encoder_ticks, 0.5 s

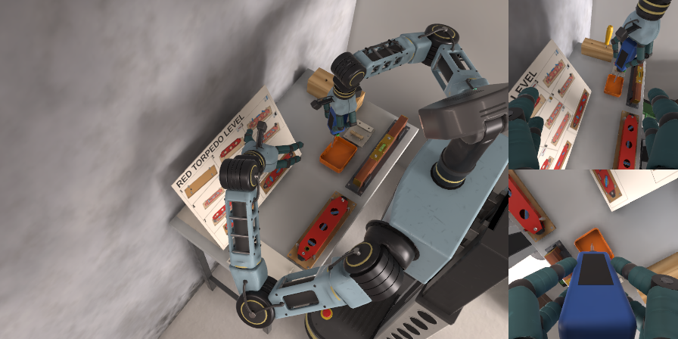R joints 69 51 -66 125 83 -104 102, 385 -166 1047, 1 -1 -100, 85 -53 1, 34, tips 19 -24 130, 19 26 131, -19 26 131, -19 -25 130. L joints 40 37 -16 122 -91 91 -102, 435 82 1181, 17 -76 -63, -96 -28 9, 112, tips 19 66 131, 19 -66 131, -19 -66 131, -19 66 131. Torso joints 768. Base. Camera 65 588 2204, 31 -36 -88, -79 -61 -3
2834,2630,1302,3471,2991,864,3208,34,19,-24,130,19,26,131,-19,26,131,-19,-25,130,2507,2464,1860,3434,1011,3078,883,112,19,66,131,19,-66,131,-19,-66,131,-19,66,131,768,0,0,2048

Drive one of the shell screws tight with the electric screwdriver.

2872,2468,1163,3601,2970,895,3280,19,19,13,109,19,-28,89,-19,-28,90,-19,27,90,2507,2464,1861,3435,1011,3078,883,112,19,66,131,19,-66,131,-19,-66,131,-19,66,131,768,0,0,2048
